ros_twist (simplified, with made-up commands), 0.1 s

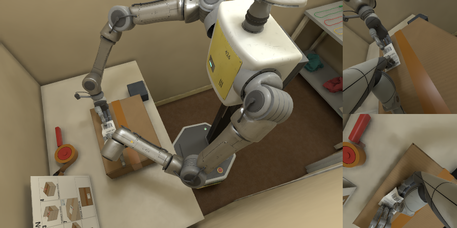R 656 -70 934, -15 90 -41, 6 -40 -91, 16, tips 16 34 134, 25 66 135, 6 67 136, -11 67 131. L 604 93 905, -5 17 -98, -33 93 18, 104, tips 6 39 115, 25 -142 112, 6 -138 113, -12 -143 108. Base. Camera 442 466 1886, -14 -47 -87, -97 23 2

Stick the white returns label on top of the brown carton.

right_twist: {linear: {x: 0.000, y: 0.000, z: 0.000}, angular: {x: 0.00, y: 0.00, z: 0.00}}
right_gripper: {position: 0.016}
right_thumb: {thumb_x: 0.000, thumb_y: 0.000, thumb_z: 0.000}
right_index: {index_x: 0.000, index_y: 0.000, index_z: 0.000}
right_middle: {middle_x: 0.000, middle_y: 0.000, middle_z: 0.000}
right_ring: {ring_x: 0.000, ring_y: 0.000, ring_z: 0.000}
left_twist: {linear: {x: 0.005, y: -0.056, z: 0.005}, angular: {x: 0.00, y: 0.00, z: 0.00}}
left_gripper: {position: 0.104}
left_thumb: {thumb_x: 0.000, thumb_y: 0.000, thumb_z: 0.000}
left_index: {index_x: 0.000, index_y: 0.000, index_z: 0.000}
left_middle: {middle_x: 0.003, middle_y: -0.011, middle_z: 0.005}
left_ring: {ring_x: 0.000, ring_y: 0.000, ring_z: 0.000}
cmd_vel: {linear: {x: 0.000, y: 0.000}, angular: {z: 0.00}}
